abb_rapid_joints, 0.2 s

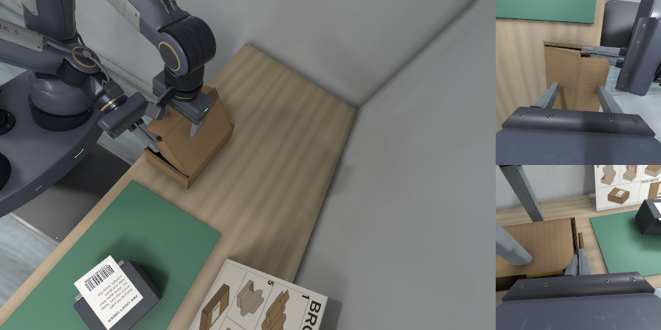R joints -88 49 -32 101 -61 43 111, 424 144 913, 85 -5 -53, -7 -100 -2, 2. L joints -32 20 -26 82 -11 87 -83, 447 208 970, -9 0 -100, -100 3 9, 75. Torso joints 366. Base. Camera 651 -56 1461, -2 47 -88, 84 48 24
T_ROB_R: MoveAbsJ [-88.1,48.8,-32.0,101.5,-61.3,43.1,110.9], vmax, fine, tool0;
T_ROB_R: g_MoveTo 1.8;
T_ROB_L: MoveAbsJ [-32.0,20.2,-26.4,82.3,-10.7,87.0,-83.3], vmax, fine, tool0;
T_ROB_L: g_MoveTo 74.9;
Set_torso [366.0];
Set_base [0.0,0.0,0.0];

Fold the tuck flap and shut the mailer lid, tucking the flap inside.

T_ROB_R: MoveAbsJ [-88.1,48.7,-32.0,101.4,-61.3,43.3,110.8], vmax, fine, tool0;
T_ROB_R: g_MoveTo 19.8;
T_ROB_L: MoveAbsJ [-32.0,20.1,-26.4,82.6,-10.7,86.4,-83.1], vmax, fine, tool0;
Set_base [0.1,0.1,0.0];
